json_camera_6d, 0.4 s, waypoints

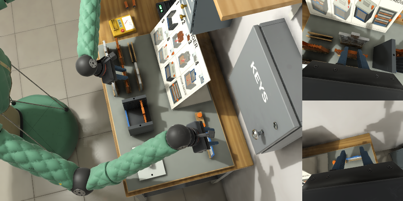R 241 143 1313, 70 8 71, 24 91 -33, 43. L -122 -119 1511, 66 10 74, 23 91 -33, 28. Camera 1499, -3 -34 -94
{"right": {"position": [0.241, 0.143, 1.313], "rotation": [0.674, -0.400, -0.622, 0.235, 0.913, -0.332], "gripper": 0.043}, "left": {"position": [-0.122, -0.119, 1.511], "rotation": [0.711, -0.393, -0.583, 0.231, 0.914, -0.334], "gripper": 0.028}}

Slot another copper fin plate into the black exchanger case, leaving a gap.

{"right": {"position": [0.241, 0.143, 1.313], "rotation": [0.674, -0.400, -0.621, 0.235, 0.913, -0.332], "gripper": 0.043}, "left": {"position": [-0.118, -0.131, 1.412], "rotation": [0.711, -0.393, -0.583, 0.232, 0.914, -0.333], "gripper": 0.020}}
